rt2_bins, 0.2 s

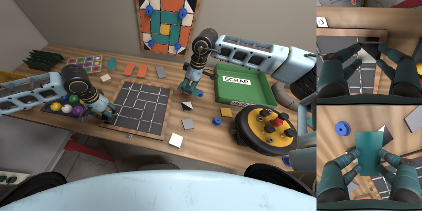R 488 -169 102, 0 0 -100, -82 57 0, 32, tips 19 -24 130, 19 24 130, -19 24 131, -19 -24 131. L 371 228 66, 0 -1 -100, 24 97 0, 32, tips 19 24 130, 19 -24 131, -19 -24 131, -19 24 130. Base. Head -2 58. Camera 122 -2 528, 53 -2 -85, -4 -100 0

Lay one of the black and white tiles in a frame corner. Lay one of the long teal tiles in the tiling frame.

0 131 172 124 127 128 145 216 128 128 128 128 128 128 128 128 128 128 128 128 128 128 128 128 128 127 216 128 128 128 128 128 128 128 128 128 128 128 128 128 128 128 128 128
